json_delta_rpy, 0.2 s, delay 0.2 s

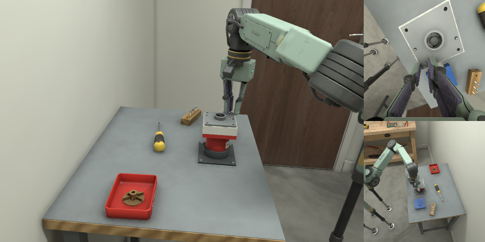R 582 -158 139, 0 0 -100, 81 -58 0, 15. Base. Camera 820 630 473, -10 -90 -43, -100 9 4

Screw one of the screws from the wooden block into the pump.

{"arm": {"position": {"x": -0.1, "y": -0.7, "z": 0.4}, "rotation": {"roll": 0.0, "pitch": 0.1, "yaw": 3.0}, "grip": 0.06}}
